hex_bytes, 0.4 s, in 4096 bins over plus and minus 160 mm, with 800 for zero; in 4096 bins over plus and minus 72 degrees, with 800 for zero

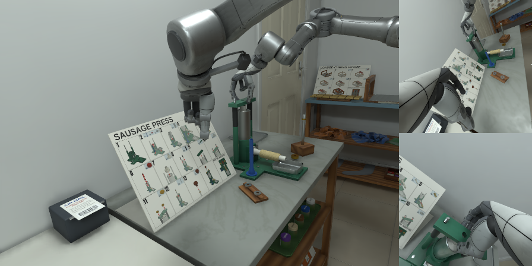R 160 191 1031, 0 100 2, -77 -1 64, 35, tips 14 25 134, 26 75 135, 7 76 135, -11 46 60. L -2 180 565, 0 100 0, 9 0 -100, 20, tips 16 -25 122, 17 -76 123, 7 -47 80, -11 -43 71. Base. Camera 1202, -2 30 96, 100 7 0

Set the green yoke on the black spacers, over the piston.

8008017C1800800800A507FA71383380A8748188088818278008008009376E99867FF8038F4D03800800800800800800800800800800800800800800800
